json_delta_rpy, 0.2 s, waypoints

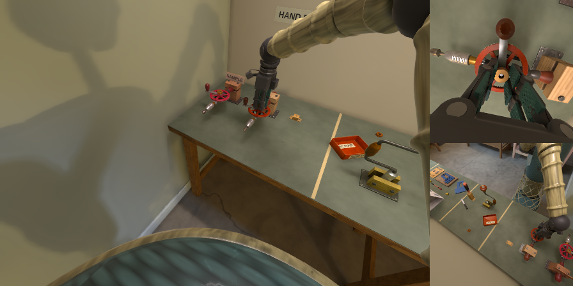R 828 178 908, 0 0 -100, 99 -17 0, 22. Base. Camera 121 37 1389, 60 32 -73, 47 -88 0

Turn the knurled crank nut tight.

{"arm": {"position": {"x": 1.6, "y": -0.5, "z": 1.7}, "rotation": {"roll": 0.2, "pitch": -0.4, "yaw": 1.5}, "grip": 0.30}}
